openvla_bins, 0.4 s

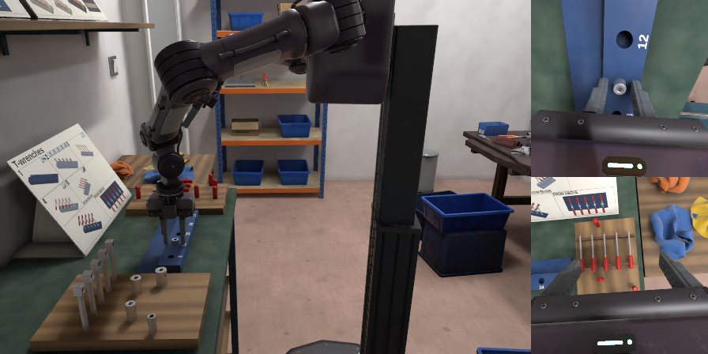R -256 -191 1397, -56 78 27, -2 -34 94, 110. L -236 161 1089, 1 95 33, 100 -1 1, 32. Base. Camera 568, -1 -94 -34

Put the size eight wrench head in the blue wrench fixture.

128 128 128 128 128 128 255 128 110 116 128 128 128 68 128 128 128
